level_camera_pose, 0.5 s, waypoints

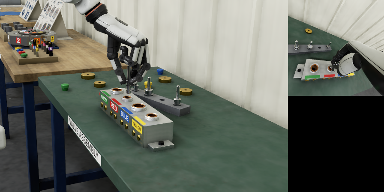R -36 299 1089, 4 100 1, 100 -4 0, 3, tips 21 51 177, 34 74 179, 8 78 178, -14 61 79, -31 59 72. Base. Camera 1275, 1 31 95, 100 -3 0
R491575522504600501600496500003t500500500i500500500m500500500r500500500l500500500 B500500500

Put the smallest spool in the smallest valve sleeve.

R490576522503600500600497499000t502514496i498492497m500493497l501500500
